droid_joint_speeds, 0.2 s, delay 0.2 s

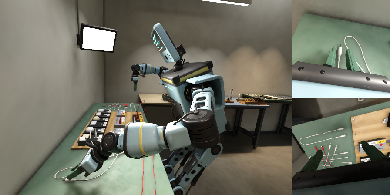R joints 51 105 -16 113 106 -94 18, 354 -507 219, 0 0 -100, 0 100 0, 110. L joints 100 65 -95 92 -135 28 49, 647 409 27, 76 -9 -64, -12 -99 1, 27. Torso joints 415. Base. Camera 454 924 443, -15 -97 -21, -99 14 5

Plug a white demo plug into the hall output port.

[-0.01, 0.00, 0.01, 0.00, 0.00, 0.00, 0.00, 0.00, -0.07, -0.05, 0.02, -0.08, -0.05, -0.05, 0.03, 0.76, 0.000, 0.000, 0.000, 0.00]
